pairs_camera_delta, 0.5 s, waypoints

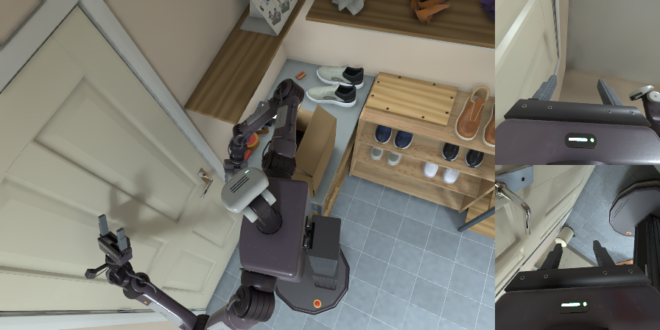R -70 79 1511, -14 79 59, 97 -2 25, 60. L -411 183 911, 10 -85 -52, 81 37 -46, 80. Base. Camera 2394, -23 -41 -88

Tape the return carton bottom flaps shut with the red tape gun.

R: position x=+40 y=-111 z=+137 rotation rx=+18.9 ry=+27.4 rz=+11.7 | L: position x=+0 y=+0 z=+0 rotation rx=+0.1 ry=+0.1 rz=-0.1 | base forward=+0 left=+0 turn_left=+0.0
